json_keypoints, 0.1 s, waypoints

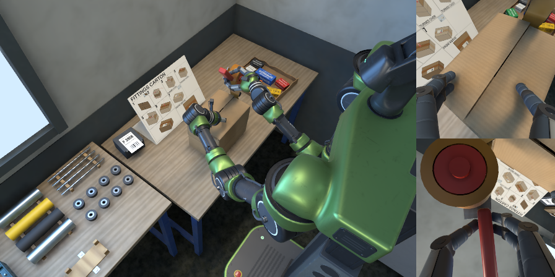R 610 -326 406, 93 -7 -35, -15 81 -57, 16, tips 0 -17 145, 12 15 146, -12 15 145. L 615 -199 229, 37 -49 -79, -85 -53 -7, 107, tips 0 63 145, 12 -60 147, -12 -63 146. Base. Camera 66 544 1368, 35 -46 -82, -79 -61 1
{"right": {"points": [497.9, -317.8, 448.5, 612.7, -340.5, 416.6, 607.2, -311.6, 396.3], "thumb": [0.0, -17.5, 145.2], "index": [11.5, 15.5, 145.6], "middle": [-11.5, 15.2, 145.2]}, "left": {"points": [570.9, -140.9, 323.9, 561.4, -232.9, 224.3, 669.2, -165.5, 233.4], "thumb": [0.0, 62.9, 145.2], "index": [11.5, -60.2, 146.9], "middle": [-11.5, -63.2, 146.2]}, "base": [0.0, 0.0, 0.000]}

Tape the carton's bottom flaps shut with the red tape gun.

{"right": {"points": [497.1, -312.1, 444.5, 610.8, -332.4, 410.2, 608.6, -314.8, 398.9], "thumb": [0.0, 10.2, 131.7], "index": [11.5, -5.5, 136.3], "middle": [-11.5, -8.6, 134.3]}, "left": {"points": [569.6, -140.0, 318.1, 560.3, -231.5, 218.8, 666.5, -165.3, 227.0], "thumb": [0.0, 61.1, 145.7], "index": [11.5, -59.3, 146.4], "middle": [-11.5, -60.4, 146.9]}, "base": [-0.2, 0.4, 0.000]}
